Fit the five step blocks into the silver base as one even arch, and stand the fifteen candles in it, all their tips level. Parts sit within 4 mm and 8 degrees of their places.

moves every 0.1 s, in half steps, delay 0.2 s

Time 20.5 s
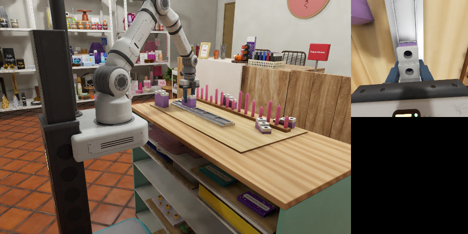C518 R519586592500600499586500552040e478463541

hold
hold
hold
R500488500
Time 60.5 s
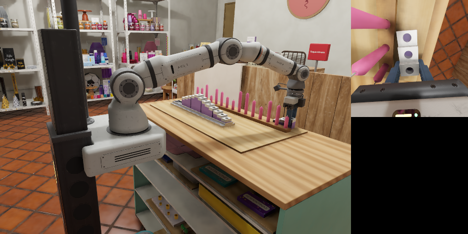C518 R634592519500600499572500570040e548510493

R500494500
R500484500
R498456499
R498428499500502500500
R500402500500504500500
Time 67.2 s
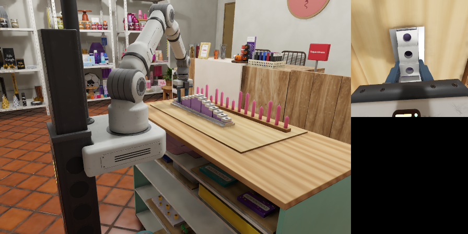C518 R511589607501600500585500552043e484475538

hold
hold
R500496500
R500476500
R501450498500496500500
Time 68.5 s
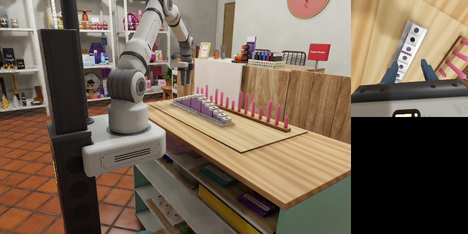C518 R517560603501600500538499593053e483464526

R577492461500426500500
R578496459498424499500
R580498460499424498500
R579498462501424498500
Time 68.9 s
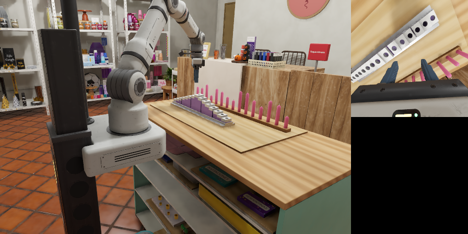C518 R533558596500600500486500599053e489463522

R579500462500426500500
R577500461500426500500
R577500461500426500500
R580498460501424498500
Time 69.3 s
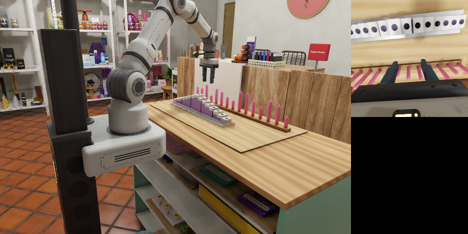C518 R547557589500600500443500582053e495464520

R580498460501424498500
R580498460501426498500
R578500459498426499500
R578504459498424499500
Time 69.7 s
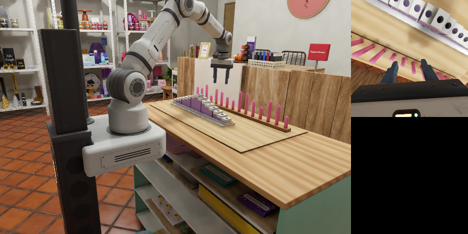C518 R565557580500600501407500536053e505467516

R575514463501424498500
R572526464501426498500
R558548470501426498500
R541564478500430500500
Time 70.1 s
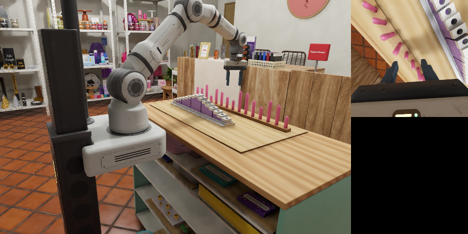C518 R581560572500600501401500483053e514473514

R522566489500450500500
R510554494501474498500
R500532500501490498500
R498512499
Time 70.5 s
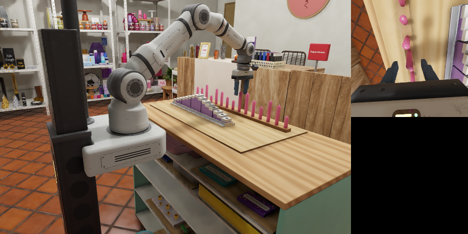C518 R587572569500600501414500449053e519479515

hold
hold
hold
hold
R499498502
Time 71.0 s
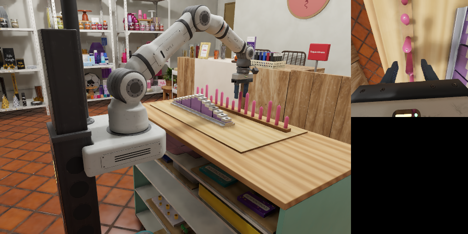C518 R587574569500600501414501448053e519479515

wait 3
R500498500500500500460
R500498500500500500460
R500500500500500500460
R500500500500500500461
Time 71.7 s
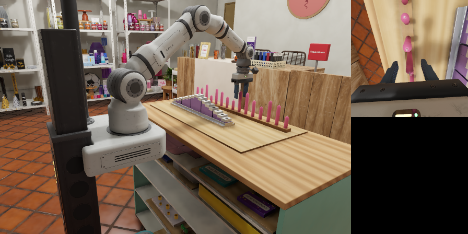C518 R587574569500600501414501448053e519479515

hold
hold
hold
hold
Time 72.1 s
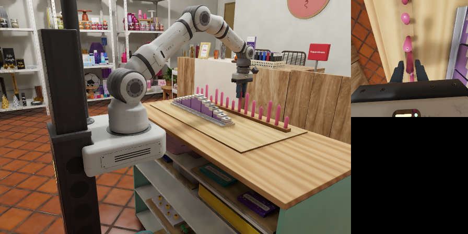C518 R587574569500600501414500448017e520479515

hold
R498494499500500500494
R498484499500500500504
R500460500
R500436500500502500500
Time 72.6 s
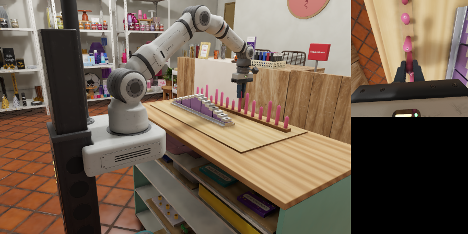C518 R587573569500600501414500448015e519479515

R491412504
R481400509500504500500
R463400521498506499500
R445416533498506499500
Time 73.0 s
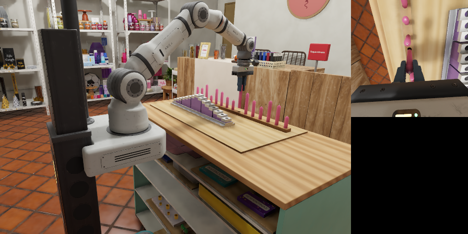C518 R586559569500600501414501449015e515473513

R427440546500506500500
R415464553499506502500
R408480555499506502500
R405488557499506502500
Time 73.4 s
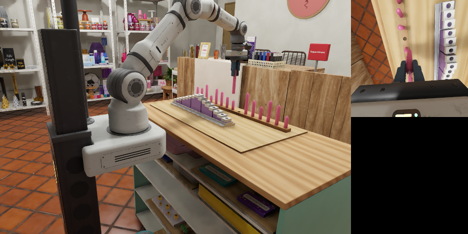C518 R576545575501600500412501453015e509468514

R405488557502506501500
R405488557502506501500
R405488557500506500500
R405492557500506500500
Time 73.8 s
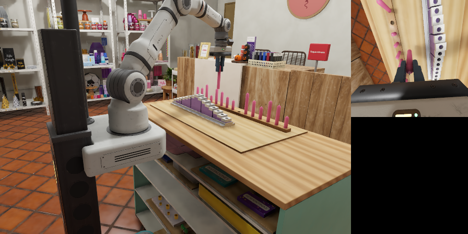C518 R555541589501600500410501457015e496463518

R405490557500506500500
R405488557500506500500
R405488557499506502500
R405492557501506502500
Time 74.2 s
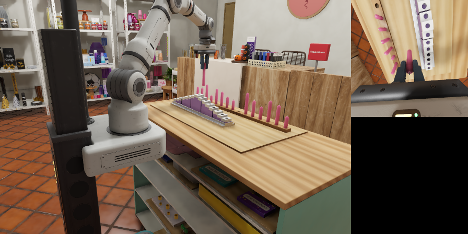C518 R538539599501600500408501461015e490462521

R408498555502506501500
R410508554500506500500
R420538548500506500500
R435568540500506500500
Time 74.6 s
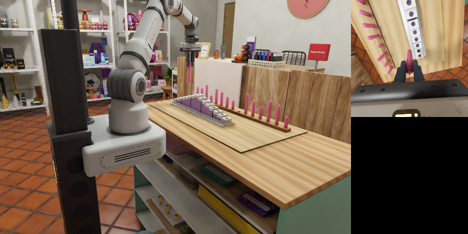C518 R518538611501600500406501465015e482463526

R458588526500506500500
R475592514
R490580506501504502500
R498560501
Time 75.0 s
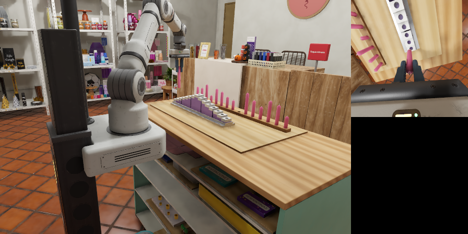C518 R504552619501600500405501469015e477469535

R500532500
hold
hold
hold
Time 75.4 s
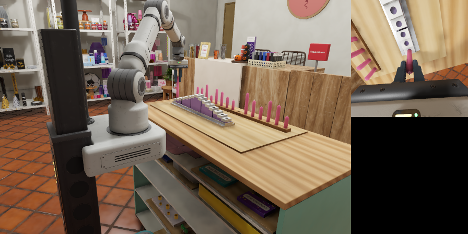C518 R503563620500600500404500471015e478472537

hold
R500504500
R500508500
R500510500501488498500
